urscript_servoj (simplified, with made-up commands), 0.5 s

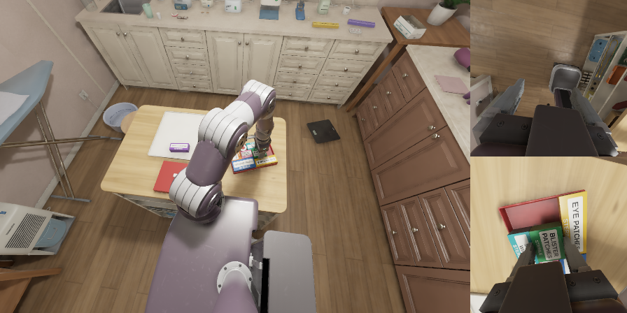R joints 116 53 35 73 0 18 43, -122 -557 51, -1 -1 -100, -35 94 -1, 58. L joints 18 24 19 108 0 28 -18, 399 299 244, 0 0 -100, 0 -100 0, 94. Torso joints 878. Base. Head -83 62. Camera -52 -66 885, 6 -47 -88, -99 -12 0
right: servoj([2.0299, 0.9192, 0.6112, 1.2783, -0.0027, 0.3220, 0.7562])
right: rq_move(99)
left: servoj([0.3175, 0.4127, 0.3397, 1.8932, 0.0006, 0.4971, -0.3183])
left: rq_move(0)
set_torso([0.878])
set_base([0.000, 0.000, 0.0000])
set_head([-1.4494, 1.0769])

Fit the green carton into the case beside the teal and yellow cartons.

right: servoj([2.0269, 0.9236, 0.6120, 1.2761, -0.0042, 0.3210, 0.7607])
right: rq_move(58)
